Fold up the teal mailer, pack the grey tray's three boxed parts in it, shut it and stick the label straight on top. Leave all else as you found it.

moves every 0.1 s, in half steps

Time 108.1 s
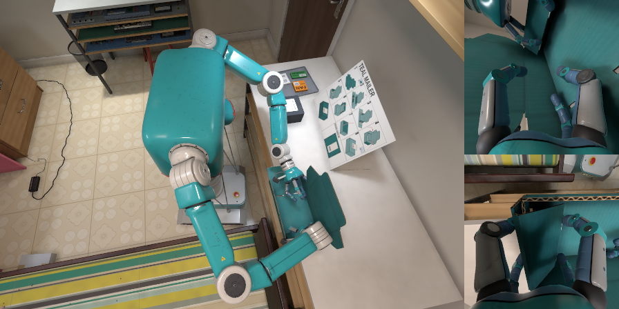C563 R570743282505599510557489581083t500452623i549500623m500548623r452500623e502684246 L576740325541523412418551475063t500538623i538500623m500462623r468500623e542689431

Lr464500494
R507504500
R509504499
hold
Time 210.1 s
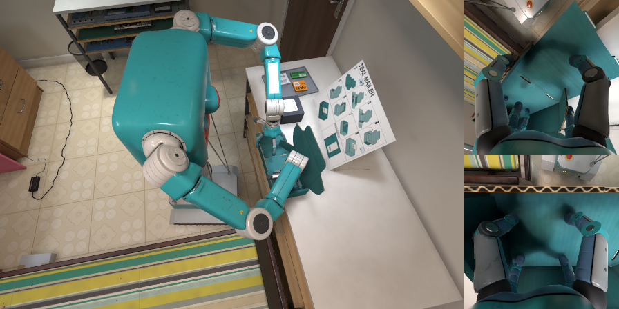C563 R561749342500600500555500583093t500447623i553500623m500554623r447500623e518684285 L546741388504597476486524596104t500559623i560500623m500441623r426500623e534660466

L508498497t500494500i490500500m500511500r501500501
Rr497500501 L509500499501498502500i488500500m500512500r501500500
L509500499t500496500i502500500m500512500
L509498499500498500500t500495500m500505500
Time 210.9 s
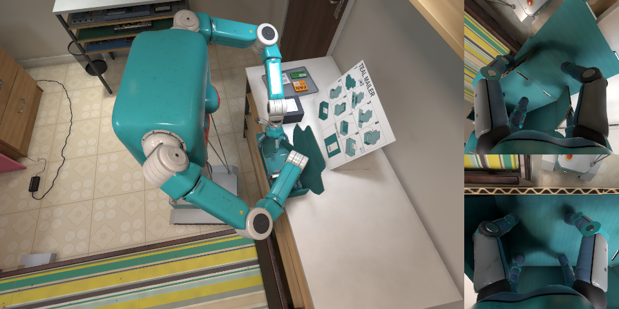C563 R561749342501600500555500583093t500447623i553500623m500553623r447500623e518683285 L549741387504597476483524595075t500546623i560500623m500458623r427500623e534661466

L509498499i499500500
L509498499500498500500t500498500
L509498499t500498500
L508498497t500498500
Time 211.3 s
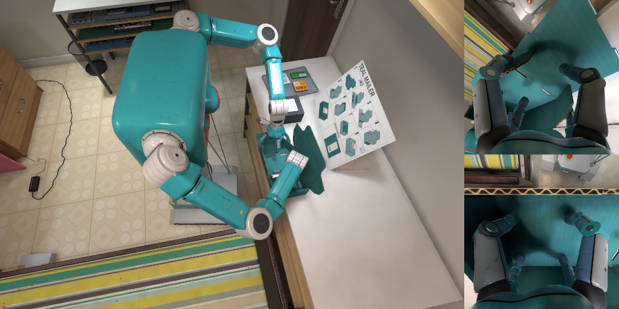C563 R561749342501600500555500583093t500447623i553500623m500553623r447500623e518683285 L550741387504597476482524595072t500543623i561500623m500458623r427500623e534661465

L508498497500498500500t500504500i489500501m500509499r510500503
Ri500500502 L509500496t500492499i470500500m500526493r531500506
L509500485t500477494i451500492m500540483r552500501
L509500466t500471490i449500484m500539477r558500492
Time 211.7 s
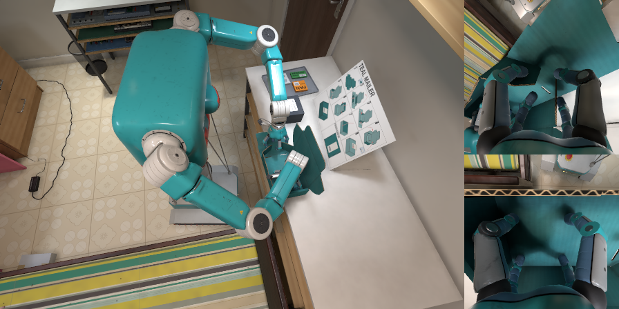C563 R561749342500600500555500583093t500447623i552500623m500553623r447500623e518683285 L552741385505597476481524595026t500528620i528500621m500488613r462500628e534661464

Ri501500501 L508498450t500516502i517500501m500477506r480500496
L509498441t500519505i526500505r486500495
L512498437i533500505r480500494e499504436
L513498436i511500499m500480503r496500492e497502433
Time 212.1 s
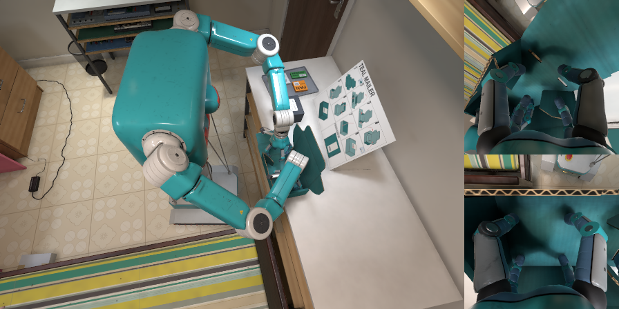C563 R561749342500600500555500583093t500447623i553500623m500553623r447500623e518683285 L554741373505597476481524595066t500542623i544500623m500462623r458500622e534663452

L506480458m500493501
L497456492502500496500i501500500m500498500
L487444520505504490500r498500500
L480446532511508483500i500500501r499500502
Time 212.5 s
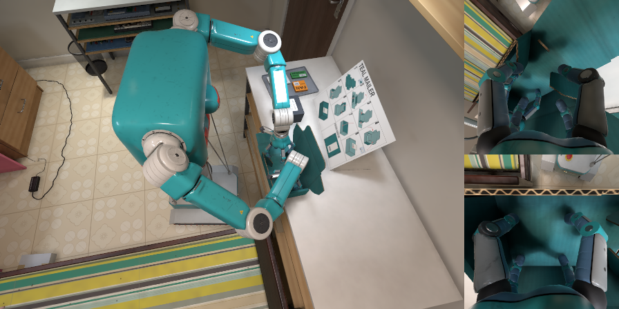C563 R561749342500600500555500583093t500447623i553500623m500553623r447500623e518683285 L553732372509597479484523596070t500542623i545500623m500458623r454500620e535657450

L473454539515510479500i499500500r502500503
Rr497500500 L470458541517512472500i497500500r504500503
L478472531513508480500i497500500
L492488513506504491500
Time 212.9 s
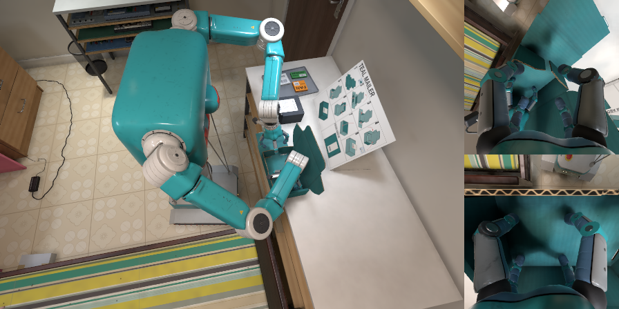C563 R561749342500600500555500583093t500447623i553500623m500553623r447500623e518683285 L548725379524596487494515599070t500542623i543500623m500458623r457500623e537648454

hold
Ri501500500 Li499500500
hold
L501498502t500502500i501500500m500498500r498500500
Ri501500501 L491498523505504492500t500506500i506500500m500493500r494500500
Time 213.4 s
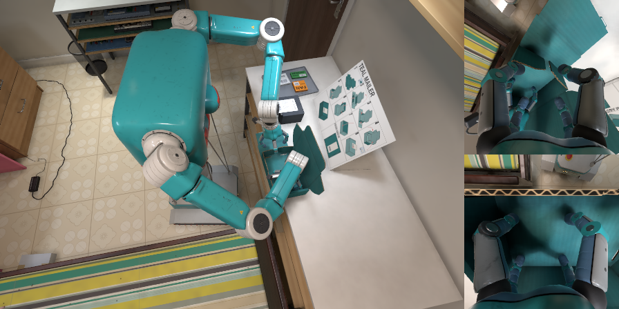C563 R561749342501600500555500583093t500447623i553500623m500553623r447500623e518683285 L548725379524596488494514599071t500542623i542500623m500458623r458500623e537647453

L475496552514510481500t500506500m500494500r494500500
L465494571520512475500e502472518
L464496576520512475500e501476516
L463502572521512474500e501486504
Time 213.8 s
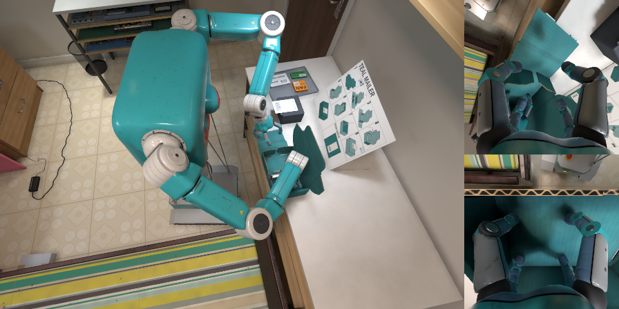C563 R561749342500600500555500583093t500447623i553500623m500553623r447500623e518684285 L541724393539592497504502600082t500548623i548500623m500452623r452500623e537643458

Rm500499501 L463508565521512474500
L463516553521512474500
Rr496500501 L462526544521510474500
L462532537521510474500
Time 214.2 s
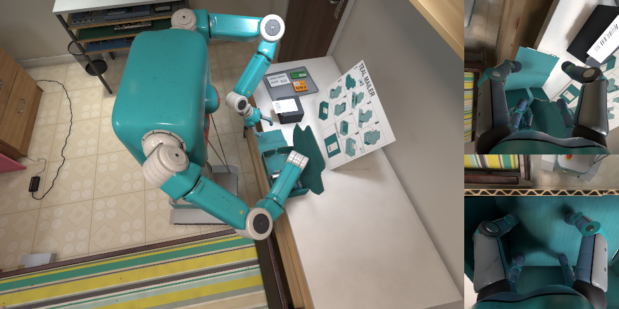C563 R561749342501600500555500583093t500447623i553500623m500553623r447500623e518683285 L534726404554584505511487599082t500548623i548500623m500452623r452500623e537645453

L462534537523510473500
L464534536523510473500
L464536533521510474500
Rm500499500 L473546525517508475500
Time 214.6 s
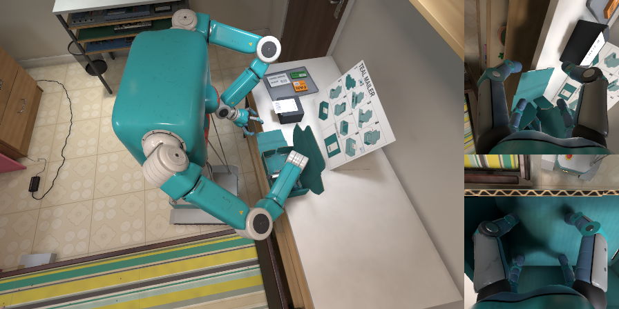C563 R561749342501600500555499583092t500447623i553500623m500553623r447500623e518683285 L527734412570570513514469594082t500548623i548500623m500452623r452500623e535657442

L485562517512506475500
L503568508509502480500e469566468
L520564501505500485500e476548478
L537544502503500491500
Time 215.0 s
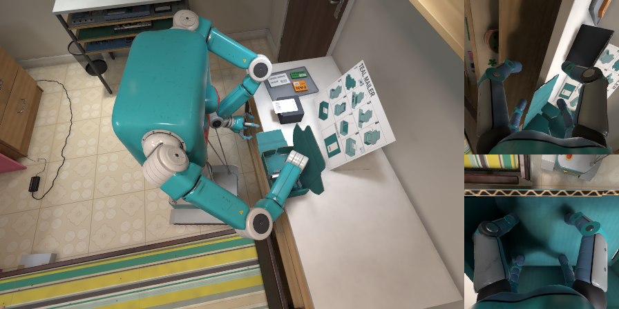C563 R561749342501600500555500583092t500447623i553500623m500553623r447500623e518684285 L526748415582555516510459590082t500548623i548500623m500452623r452500623e528671435

L548522507
L542486506496498501500
L523452499488498503500
Ri502500501 L511436491482498505500
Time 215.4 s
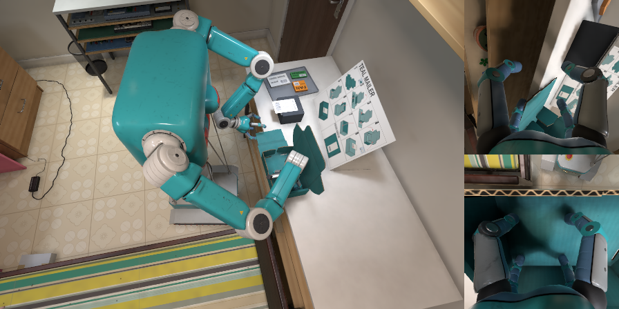C563 R561749342501600500555500583092t500447623i553500623m500553623r447500623e518684285 L533746416582555515509462592082t500548623i548500623m500452623r452500623e531666438

L510436486477498505500e523440521
L515440476476500506500m500499500
L520444468475502509500
L524454460476506511500
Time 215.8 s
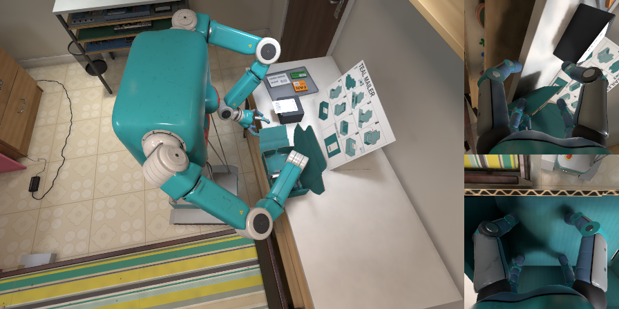C563 R561749342501600500555500583092t500447623i553500623m500553623r447500623e518684285 L536734411579561504511479597083t500548623i548500623m500452623r452500623e535654443

L530462454479510511500
Rr497500500 L534470449481514515500
Rm500500499 L534478447485516517500
L536484445490520518500
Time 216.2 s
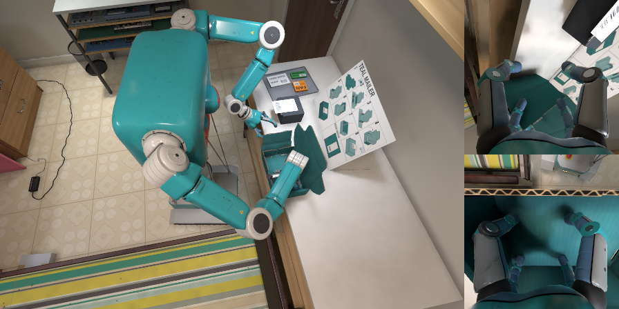C563 R561749342501600500555500583092t500447623i553500623m500553623r446500623e518684285 L542728400572568488522494597083t500548623i548500623m500452623r452500623e537643449

L535490444493524519500e502456511
Rm500501500r498500500 L539494446490524514500e500470507
Ri503500501 L542498451486522507500
L542506454486520504500
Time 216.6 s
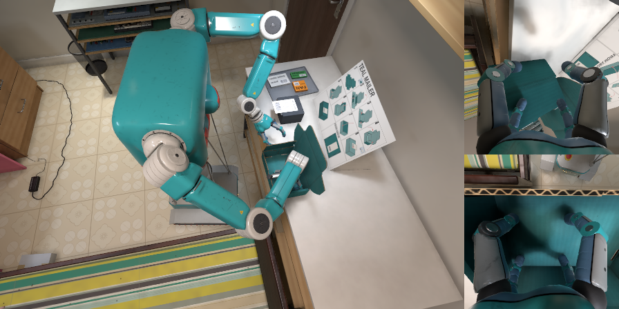C563 R561749342500600500555500583092t500447623i552500623m500553623r446500623e518684285 L550727388562573471538504592081t500548623i548500623m500453623r452500623e538637451

L537516454489516505500
L530526459500512512500m500496500
Rr499500501 L524536463512510518500m500493501
L516536473522508519500m500493501
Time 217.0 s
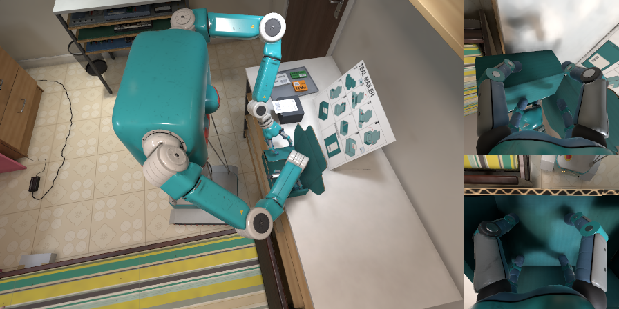C563 R561749342500600500555500583093t500447623i552500623m500553623r446500623e518684285 L556730381554576464547508588079t500548623i548500623m500455622r452500623e537638448

L508532483528506520500m500494501
Ri503500501 L502526489530506524500m500496500
L498524489526506526500
L495524489523506528500e483494444
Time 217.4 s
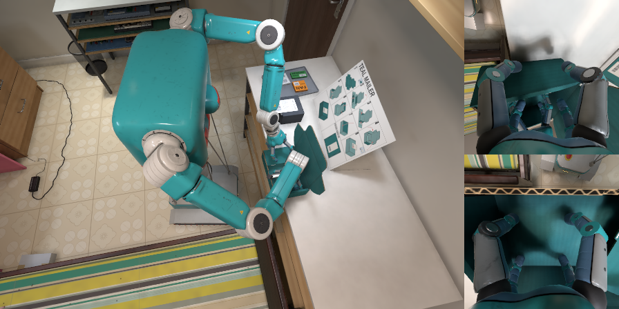C563 R561749342500600500555500583093t500447623i553500623m500553623r447500623e518684285 L557738377536591479551499586086t500548623i548500623m500448623r452500623e534632431

L490522488520506530500m500501500e497528485
L486518490517506534500m500502500e505548508
Rr499500501 L486514493517506534500m500503500
Ri503500500 L487508494512506526500m500504500
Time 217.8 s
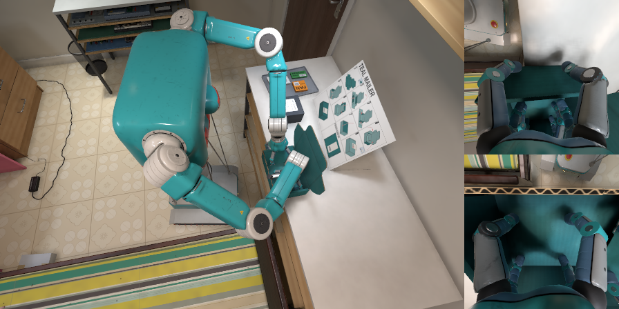C563 R561749342500600500555500583093t500447623i553500623m500553623r447500623e518684285 L554742375513599490554501584086t500548623i548500623m500448623r452500623e534639430

hold
Lm500504501
hold
Lm500505501
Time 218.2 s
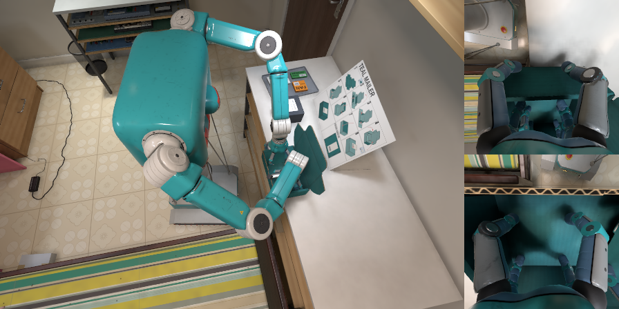C563 R561749342501600500555500583093t500447623i553500623m500553623r447500623e518684285 L553743374508599492555502583085t500548623i548500623m500450623r452500623e534642431

Rr499500500
Lt500499500i499500500m500503500r502500500
Lt500495500i495500500m500504500r505500500
Lr505500500
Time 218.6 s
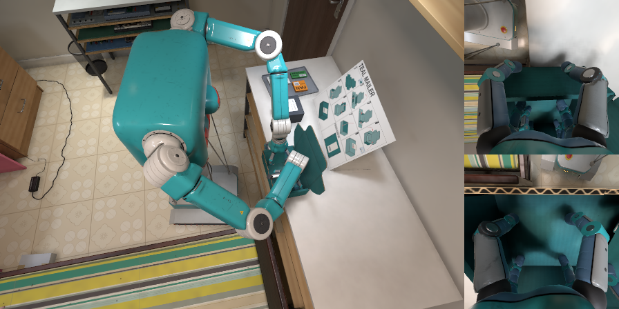C563 R561749342501600500555500583093t500447623i553500623m500553623r447500623e518684285 L553743374508599492555502583083t500546623i547500623m500450624r454500623e534642431

Ri502500501 Lt500495500i495500500r505500500
Rr499500501 Lt500495500i495500500r501500500
Lt500495500i495500500r500500501
Lt500495500i495500500m500504500r499500500
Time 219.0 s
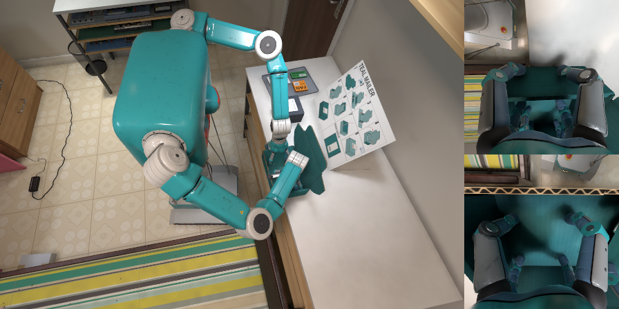C563 R561749342501600500555500583093t500447623i553500623m500553623r447500623e518684285 L553743374508599492556502583076t500540623i541500623m500451624r455500623e534642431

Lt500495500i495500500r500500499
Lt500495500i495500500r500500499
Lt500498500i495500500
Lt500501500i500500499m500499500
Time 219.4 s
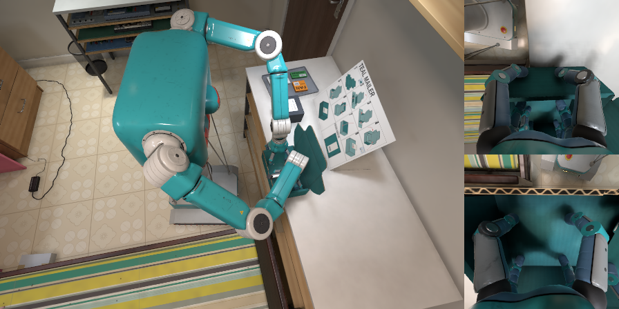C563 R561749342501600500555500583093t500447623i553500623m500553623r447500623e518684285 L553743375508599492555502583072t500536623i537500623m500451624r455500623e534642431

Lt500489497i485500496m500515498r515500498
Lt500476491i467500486m500536491r535500490
Lt500477491
Rr500500501 L500498493500500500500t500476490i468500484m500524492r527500490
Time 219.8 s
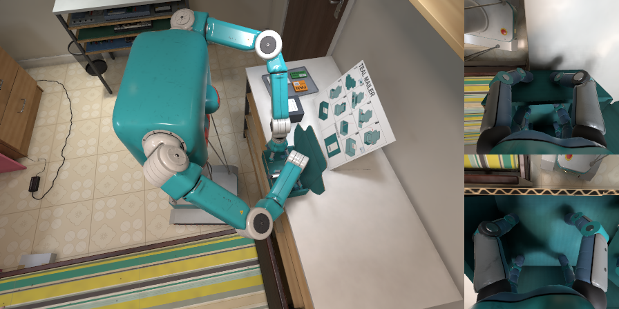C563 R561749342500600500555500583093t500447623i553500623m500553623r446500623e518684285 L553743376508599493556501583033t500524620i524500620m500477618r478500618e534642431

Ri503500501 L501496487t500479491i469501484m501510497r516501494
Li470500485m500516494r519500492
Rr501500501 L501498490t500479490i469500483m500517492r521500490
Lt500479489i468500481m500518491r522500488
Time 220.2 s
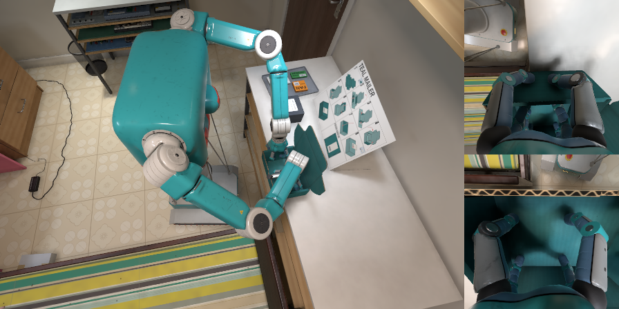C563 R561749342500600500555500583093t500447623i552500623m500553623r446500623e518684285 L553743376508599494556501583030t500522621i524500621m500478619r479500619e534641431

Rr502500501 L501500490t500478488i467500480m500519490r523500487
L502502492501500502500i467500479m500520489
L500502493503500501500t500477487i466500478m500521489r525500486
L500504493503500501500t500477486i466500477m500522488r525500485
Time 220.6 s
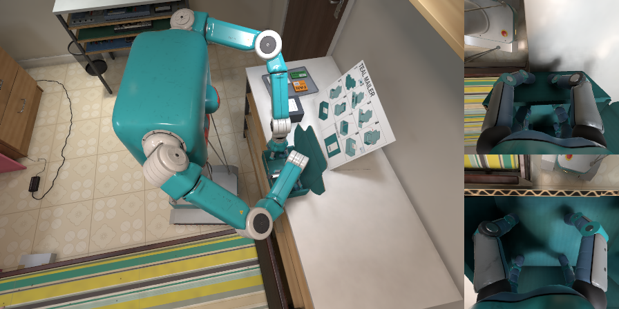C563 R561749342501600500555500583093t500447623i552500623m500553623r446500623e518684285 L553743376508600495556500583029t500521621i522500621m500479619r479500619e534642431

Rr503500501 L499506496504500502500t500476486i465500476m500523487r526500484
Ri504500502 L499508496506500501500t500475485i464500475m500524486r527500483
L499508498506500501500t500475484i464500473m500525485r528500482
Ri504500501 L497510499507500503500
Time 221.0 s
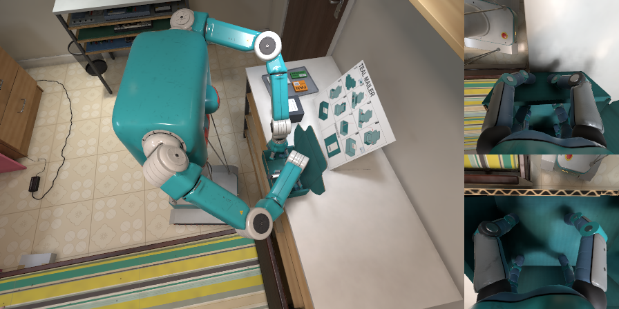C563 R561749342500600500555500583093t500447623i552500624m500553623r446500623e518684285 L553743376508600497556498583029t500521621i522500621m500479619r480500619e534642430

L498510501507500503500t500474483i462500471m500527484r529500481
Rr503500500 L498510504508500502500
Ri504500500
Rr503500500 L497508507
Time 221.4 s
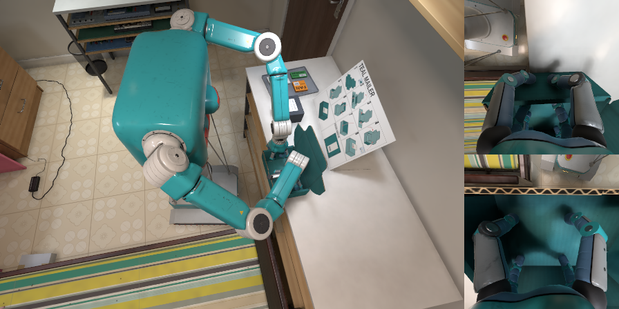C563 R561749342500600500555500583093t500447623i553500623m500553623r447500623e518684285 L553743376507600499556497583029t500521621i522500621m500479619r480500618e534642429

L497508509
Rr503500501 L497506509
L497506509
L497506509
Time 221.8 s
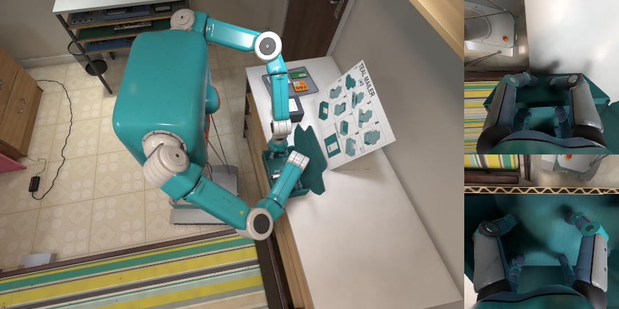C563 R561749342500600500555500583093t500447623i553500623m500553623r447500623e518684285 L552743378507600500556496583012t500511617i512500618m500486616r486500616e534642430

L498500501t500481488i470500475m500522485r526500482
hold
L498502501t500480487
Rr503500501
hold
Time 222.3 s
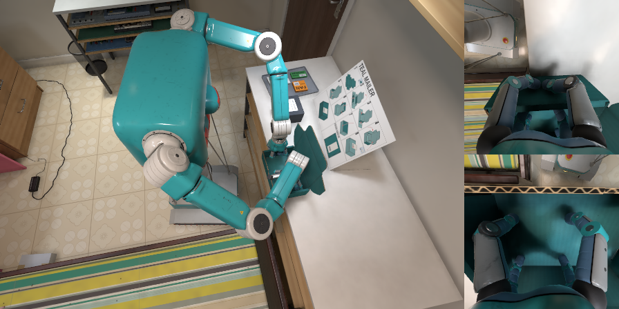C563 R561749342500600500555500583093t500447623i554500623m500553623r447500623e518684285 L552743378507600501557495582011t500511618i512500618m500486617r486500617e534642430

hold
L498506501
Lt500482487i471500477m500520486r524500483
Ri502500501 Lt500483489i472500479m500519488r523500485
L498508501i473500480m500518489r522500486
Lt500484489m500517489r521500486
Lt500484490i474500481m500516490r521500487
Rr504500501 Lt500485491i475500483m500515491r519500488
Lt500486491i476500483
Li477500484m500513492r518500489
Lt500488492i478500485m500512493r517500490
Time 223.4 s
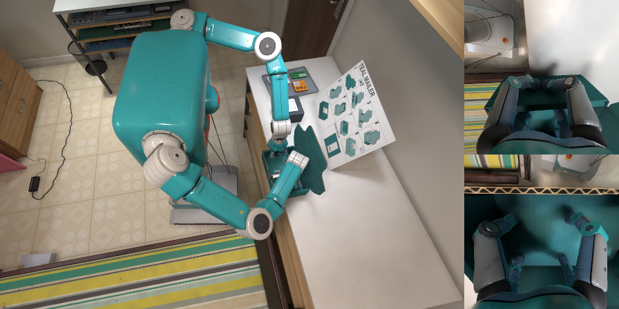C563 R561749342500600500555500583093t500447623i553500623m500553623r447500623e518684285 L552743378507600501556495582011t500511619i512500619m500486617r486500617e534642430

Lt500488493i479500486m500511494r516500491
Lt500494496i486500492m500507497r510500495
Lt500505502i501500500m500497503r499500502
Lt500513504i512500504m500490505r490500505
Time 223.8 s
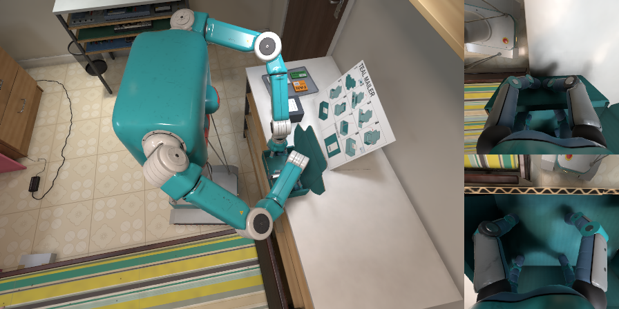C563 R561749342500600500555500583093t500447623i553500623m500553623r447500623e518684285 L552743378507600501556495583016t500513619i512500619m500484619r485500619e534642430

Rr505500501 Lt500515505i515500505m500489506r488500506
Li514500504m500491504r489500504
Ri502500500 Lt500504501i506500502m500496502r495500502
Li501500500m500499500r499500500
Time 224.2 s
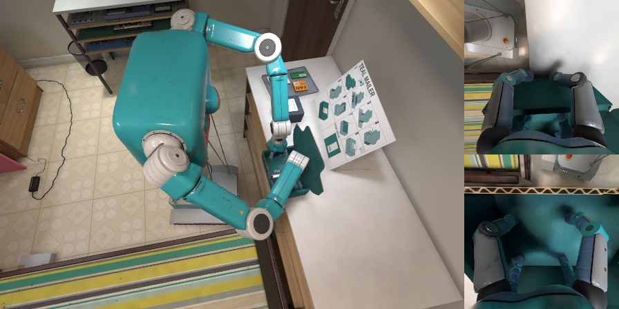C563 R561749342500600500555500583093t500447623i553500623m500553623r447500623e518684285 L552744378507600501556495583038t500526623i526500624m500474624r474500624e534643430

Lt500499500
hold
Lr501500500
Ri501500501
hold
L500496500t500504500i503500500m500496500r496500500
L500476500499500503500t500507500i506500500m500494500r493500500
L501454502499500506500
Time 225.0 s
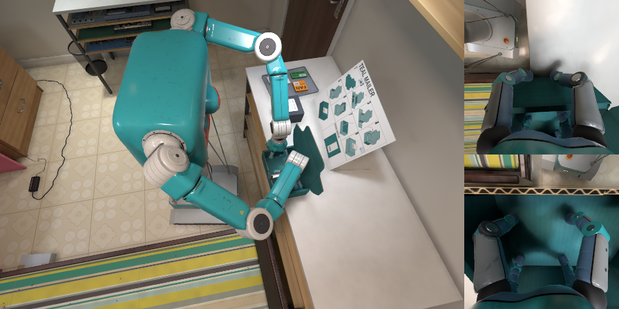C563 R561749342501600500555500583093t500447623i554500623m500553623r447500623e518684285 L552744378506600501556495583041t500527623i527500623m500473623r473500623e534642430

Ri501500502 L502440503498500508500e506460520
Ri500500502 L501438509499500510500e508460523
L501452521m500499500e506466527
L500474529499500503500e505474530
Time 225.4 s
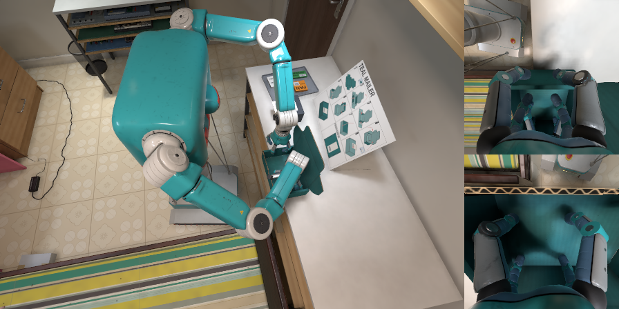C563 R561749342501600500555500583093t500447623i553500623m500553623r447500623e518684285 L552731380501600500556499583050t500532623i531500623m500469623r468500623e535634435

L500498522
L500516507
L500524500
L500522500
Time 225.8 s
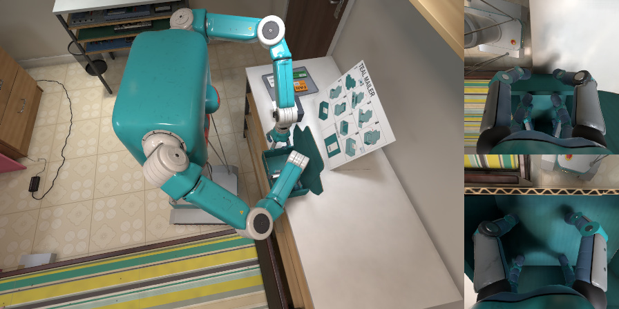C563 R561749342500600500555500583093t500447623i553500623m500553623r447500623e518683285 L552732383500600500556500583050t500532623i531500623m500469623r469500623e536634437

L498522501501500502500
hold
L499520503
Ri501500500
L498516504t500504500i505500500m500495502r494500502
